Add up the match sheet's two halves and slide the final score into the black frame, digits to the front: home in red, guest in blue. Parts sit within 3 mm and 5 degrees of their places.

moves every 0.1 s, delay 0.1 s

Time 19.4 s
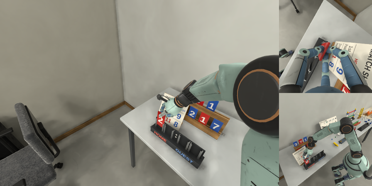C534 R531623376461586533571505570003t500488646i506504646m493504645e549520284

R500506500t501514493i493489494m505492496
R500505500
R500505500
R500506500
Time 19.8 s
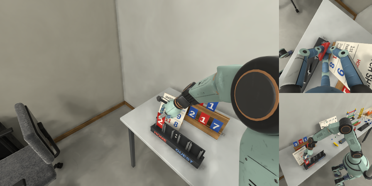C534 R531626376461586533571505570003t500488647i506504646m493504646e549521285

R500506500
R500505500
R500505500
R500506500
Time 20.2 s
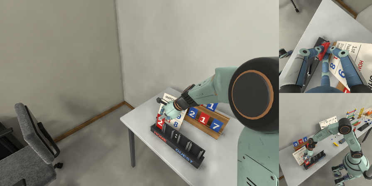C534 R531628376461586533571505570003t500488647i506504646m493504646e549522287

R500506500
R500504499
R500502499
hold
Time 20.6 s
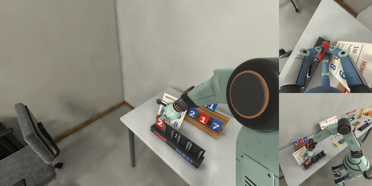C534 R530630376461586534571505570003t500488647i506504646m493504645e549522288

hold
Rt501510495i495493496m503494497
R500500500t500503499i498498499m501498499
R500496500t500499500i501501500m499501500
R500491500t500497500i503501500m497502500
R500481500t500495500i506503500m495503500
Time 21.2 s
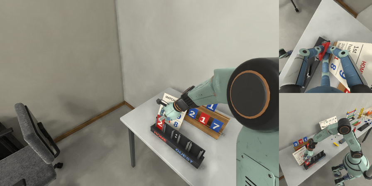C534 R531629376461586533571505570005t500486647i506505646m492505646e549522287

R501473501t500485499i517508500m485508500
R504470504t500488499i515507500m487507501
R510469509t500494500i510505501m491505501
R519469516i504502500
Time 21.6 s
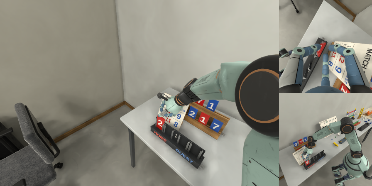C534 R531619377461586533571505570030t500474646i518511646m481511646e549519283

R527470523
R532474529501501500500
R535479532
R537485533502501499500
